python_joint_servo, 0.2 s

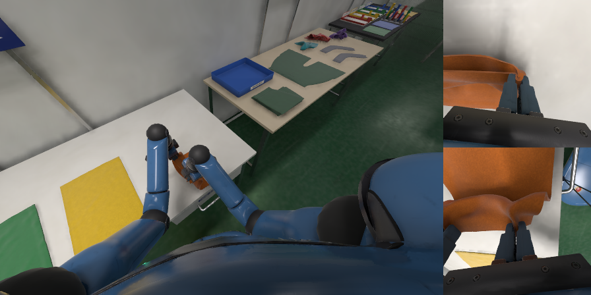R joints -34 10 112 11 -105 -78, 431 69 921, 13 31 -94, -88 -40 -25, 7. L joints -9 20 100 0 -112 -54, 558 135 922, 14 -3 -99, 89 44 11, 9. Torso joints 681. Base. Head -12 55. Camera 101 -15 1596, 56 -12 -82, -21 -98 0
right.servo_j([-0.592, 0.174, 1.956, 0.192, -1.840, -1.361])
right.gripper.move(0.007)
left.servo_j([-0.164, 0.347, 1.745, 0.008, -1.946, -0.946])
left.gripper.move(0.009)
torso.move(0.681)
base.move(0.000, 0.000, 0.000)
head.move(-0.211, 0.961)

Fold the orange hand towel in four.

right.servo_j([-0.519, 0.155, 1.959, 0.262, -1.821, -1.404])
right.gripper.move(0.004)
left.servo_j([-0.223, 0.395, 1.660, -0.066, -1.954, -0.923])
left.gripper.move(0.005)
